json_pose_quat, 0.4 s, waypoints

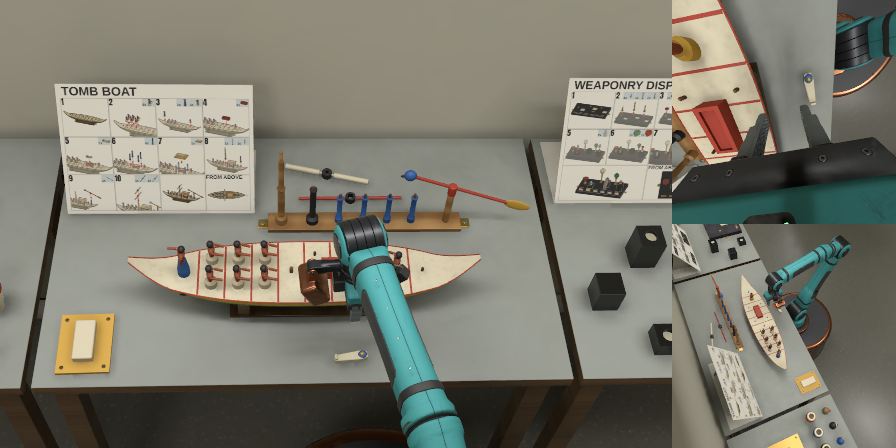R 319 18 125, 1 -1 -100, -99 10 -1, 44. Camera -588 331 1696, 57 -17 -81, -22 -97 5
{"arm": {"position": [0.319, 0.018, 0.125], "rotation": [0.001, -0.670, 0.742, -0.005], "gripper": 0.044}}

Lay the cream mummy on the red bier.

{"arm": {"position": [0.263, 0.019, 0.053], "rotation": [0.001, -0.690, 0.724, -0.002]}}
